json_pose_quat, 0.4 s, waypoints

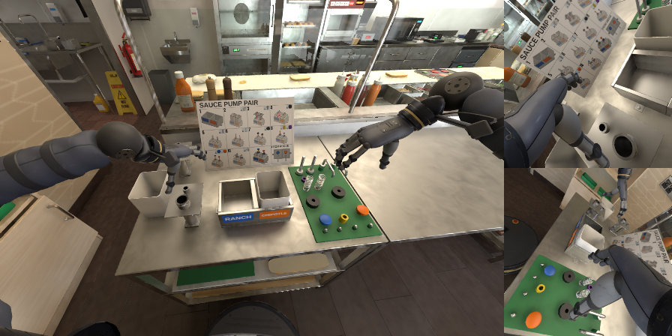R 487 -285 234, 0 0 -100, -5 100 0, 96, tips 15 -12 123, 21 106 124, 4 106 125, -13 107 122, -28 104 102. L 483 226 170, 0 0 -100, -93 38 0, 96, tips 15 32 111, 21 -125 111, 4 -125 112, -13 -126 109, -30 -121 88. Base. Camera 131 5 561, 71 4 -71, 6 -100 0
{"right": {"position": [0.487, -0.285, 0.234], "rotation": [0.002, 0.025, -1.000, -0.001], "gripper": 0.096, "thumb": [0.015, -0.012, 0.123], "index": [0.021, 0.106, 0.124], "middle": [0.004, 0.106, 0.125], "ring": [-0.013, 0.107, 0.122], "little": [-0.028, 0.104, 0.102]}, "left": {"position": [0.483, 0.226, 0.170], "rotation": [0.003, -0.558, 0.830, 0.000], "gripper": 0.096, "thumb": [0.015, 0.032, 0.111], "index": [0.021, -0.125, 0.111], "middle": [0.004, -0.125, 0.112], "ring": [-0.013, -0.126, 0.109], "little": [-0.030, -0.121, 0.088]}, "base": [0.000, 0.000, 0.000]}

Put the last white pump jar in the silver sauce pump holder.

{"left": {"position": [0.478, 0.348, 0.177], "rotation": [0.002, -0.729, 0.684, 0.000], "ring": [-0.012, -0.125, 0.109], "little": [-0.030, -0.122, 0.087]}}
